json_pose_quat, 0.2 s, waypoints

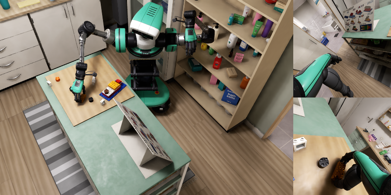R 623 -460 32, 0 -1 -100, 94 -35 1, 58, tips 15 10 125, 24 82 125, 7 82 125, -10 40 60, -21 40 55. L 421 276 276, 1 0 -100, -100 0 -1, 96, tips 15 12 123, 21 -106 124, 4 -106 125, -13 -107 122, -28 -104 102. Base. Camera 1761 -91 1412, -63 5 -78, 6 100 1
{"right": {"position": [0.623, -0.460, 0.032], "rotation": [0.005, 0.821, 0.571, 0.000], "gripper": 0.058, "thumb": [0.015, 0.010, 0.125], "index": [0.024, 0.082, 0.125], "middle": [0.007, 0.082, 0.125], "ring": [-0.010, 0.040, 0.060], "little": [-0.021, 0.040, 0.055]}, "left": {"position": [0.421, 0.276, 0.276], "rotation": [0.004, -0.708, 0.706, -0.001], "gripper": 0.096, "thumb": [0.015, 0.012, 0.123], "index": [0.021, -0.106, 0.124], "middle": [0.004, -0.106, 0.125], "ring": [-0.013, -0.107, 0.122], "little": [-0.028, -0.104, 0.102]}, "base": [0.000, 0.000, 0.000]}

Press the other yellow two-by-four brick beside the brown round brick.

{"right": {"gripper": 0.043, "thumb": [0.017, 0.044, 0.117], "index": [0.023, 0.065, 0.123], "middle": [0.006, 0.064, 0.121], "ring": [-0.010, 0.041, 0.057], "little": [-0.021, 0.041, 0.053]}, "left": {"rotation": [0.004, -0.708, 0.706, 0.000]}, "base": [0.000, 0.000, 0.001]}
